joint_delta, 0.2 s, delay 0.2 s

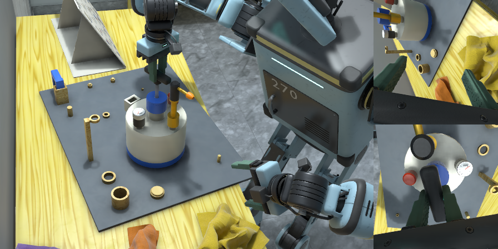R joints 146 59 -99 118 -67 98 -34, 404 -277 1112, 0 0 -100, 100 6 0, 22. L joints 94 52 -65 110 116 -64 45, 459 106 1035, -7 -78 -62, 5 62 -79, 90. Torso joints 431. Base. Camera 1127 541 1911, -54 -52 -67, -73 68 6

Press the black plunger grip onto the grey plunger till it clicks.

R490508500505494486497478 B500500500
